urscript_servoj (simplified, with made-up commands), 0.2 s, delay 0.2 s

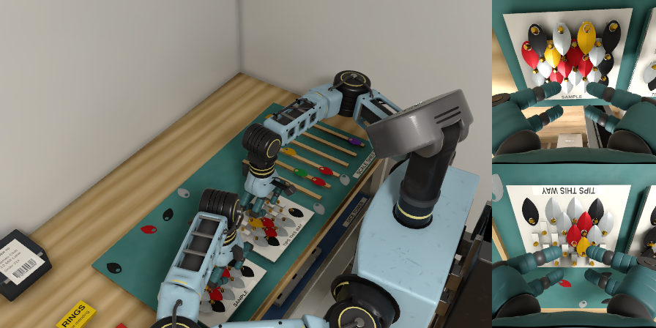R joints 92 36 -86 114 93 -94 -7, 403 -86 76, 0 0 -100, 10 100 0, 28, tips 19 -22 109, 19 22 109, -19 22 109, -19 -22 109. L joints 101 45 -96 122 -82 88 -23, 383 123 77, 0 0 -100, -15 -99 0, 29, tips 19 22 109, 19 -23 110, -19 -22 109, -19 22 109. Torso joints 638. Base. Camera 6 647 1023, 37 -62 -69, -87 -50 -2
right: servoj([1.6023, 0.6323, -1.5031, 1.9829, 1.6262, -1.6432, -0.1199])
right: rq_move(192)
right: set_thumb([0.019, -0.022, 0.109])
right: set_index([0.019, 0.022, 0.109])
right: set_middle([-0.019, 0.022, 0.109])
right: set_ring([-0.019, -0.022, 0.109])
left: servoj([1.7694, 0.7906, -1.6678, 2.1265, -1.4303, 1.5341, -0.3957])
left: rq_move(189)
left: set_thumb([0.019, 0.022, 0.109])
left: set_index([0.019, -0.023, 0.110])
left: set_middle([-0.019, -0.022, 0.109])
left: set_ring([-0.019, 0.022, 0.109])
set_torso([0.638])
set_base([0.000, 0.000, 0.0000])

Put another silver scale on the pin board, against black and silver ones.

right: servoj([1.6029, 0.6327, -1.5029, 1.9808, 1.6270, -1.6452, -0.1226])
right: rq_move(191)
left: servoj([1.7695, 0.7895, -1.6678, 2.1263, -1.4303, 1.5340, -0.3950])
left: set_index([0.019, -0.024, 0.109])
left: set_middle([-0.019, -0.022, 0.108])
left: set_ring([-0.019, 0.022, 0.108])
set_base([0.000, 0.000, -0.0065])
